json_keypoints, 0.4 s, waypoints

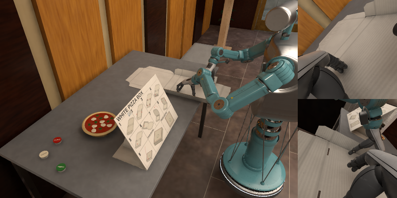R 444 -52 42, -11 12 -99, 39 92 7, 96, tips 15 -11 123, 22 106 124, 4 106 125. L 552 93 15, 4 -1 -100, -98 20 -4, 96, tips 15 13 123, 21 -105 124, 4 -105 126. Base. Camera 206 1326 885, 37 -72 -59, -89 -45 -2
{"right": {"points": [456.9, -66.2, 160.8, 421.6, -104.8, 38.2, 466.9, 1.7, 46.5], "thumb": [15.4, -11.1, 123.4], "index": [21.5, 105.6, 124.3], "middle": [4.0, 106.2, 125.3]}, "left": {"points": [547.8, 94.3, 135.1, 495.6, 105.3, 13.0, 609.1, 81.6, 17.5], "thumb": [15.0, 12.6, 122.8], "index": [21.0, -105.0, 124.5], "middle": [4.0, -104.7, 125.8]}, "base": [0.0, 0.0, 0.000]}

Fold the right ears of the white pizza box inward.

{"right": {"points": [480.8, -89.2, 183.3, 439.5, -121.3, 60.7, 503.0, -24.6, 68.9], "thumb": [13.9, -10.8, 123.5], "index": [21.6, 105.9, 124.4], "middle": [4.1, 106.0, 124.9]}, "left": {"points": [550.2, 94.2, 125.8, 494.1, 106.2, 5.5, 607.6, 82.0, 6.1], "thumb": [15.9, 10.9, 123.4], "index": [20.4, -105.4, 124.0], "middle": [4.9, -110.6, 125.9]}, "base": [0.1, 0.1, 0.000]}
